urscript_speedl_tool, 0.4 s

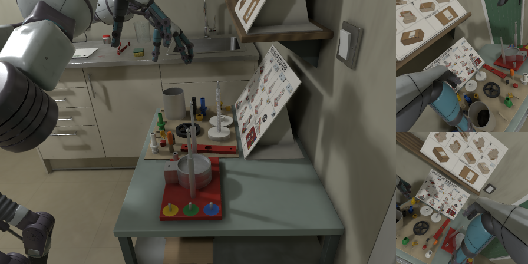R -167 176 814, 0 100 0, 100 0 -4, 119, tips 21 -14 152, 30 130 154, 6 130 155. L -123 318 1114, 0 100 -4, -93 1 38, 119, tips 21 14 152, 30 -130 154, 6 -130 154. Base. Camera 1419, -3 51 86, 100 6 0

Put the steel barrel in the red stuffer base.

speedl(in_tool([0.000, 0.000, 0.000, 0.00, 0.00, 0.00]), a=5) # right
rq_move(0) # right
set_thumb([0.000, 0.000, 0.000]) # right
set_index([0.000, 0.000, 0.000]) # right
set_middle([0.000, 0.000, 0.000]) # right
speedl(in_tool([0.006, -0.013, 0.028, -0.01, -0.04, 0.03]), a=5) # left
rq_move(0) # left
set_thumb([0.000, 0.000, 0.000]) # left
set_index([0.000, 0.000, 0.000]) # left
set_middle([0.000, 0.000, 0.000]) # left
set_base([0.000, 0.000, 0.000])
